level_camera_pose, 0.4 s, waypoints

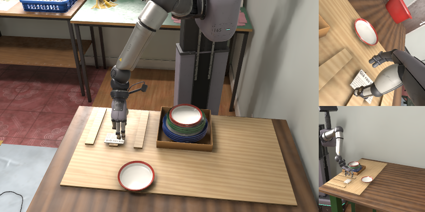R -126 733 780, 0 100 -1, -7 -1 -100, 60, tips 12 3 105, 20 76 105, 5 76 105, -8 34 55. Base. Camera 796, 0 62 78, 100 -1 0
R469683445500600499493499400060t500500500i500500500m500500500r500500500 B500500500

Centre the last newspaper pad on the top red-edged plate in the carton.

R468691445500600500490500400060r500501499
